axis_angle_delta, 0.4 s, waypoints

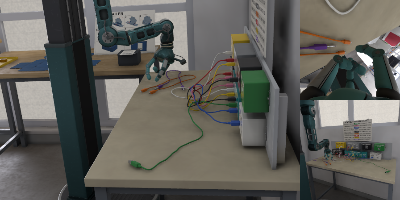R 291 31 62, -27 -57 -77, -33 -70 63, 37, tips 0 29 106, 22 13 152, -22 13 152. Base. Camera 868 -1564 554, -34 88 -33, 94 33 -7

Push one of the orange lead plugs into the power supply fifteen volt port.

position: 0.0 -0.6 0.2; rotation: -0.62 0.20 0.76 1.2; gripper: 3.7; thumb: 0.0 0.0 -0.1; index: 0.0 0.0 0.0; middle: 0.0 0.0 0.0
base: 0.0 0.0 0.0
